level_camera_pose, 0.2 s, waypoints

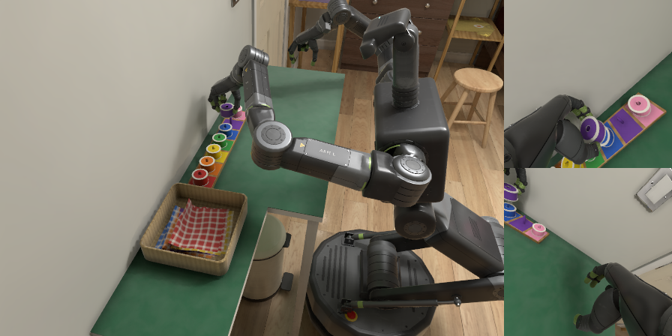R 193 625 1316, 0 100 0, -93 -1 36, 59, tips 15 9 125, 24 84 125, 6 84 125, -10 40 66, -22 39 60. L -90 663 1042, 0 100 -1, 93 0 -37, 41, tips 15 -17 124, 24 -73 125, 6 -73 125, -10 -43 56, -22 -42 51. Base. Camera 1598, 0 67 75, 100 1 0
R548656579500600500407499536059t500500500i500500500m500500500r500500500l500500500 L477666511500600499593500463041t500500500i500500500m500500500r500500500l500500500 B500500500

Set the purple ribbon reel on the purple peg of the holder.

Ri500499500 L480670525500600500593500462026t501489498i498507499m501505498l501501501
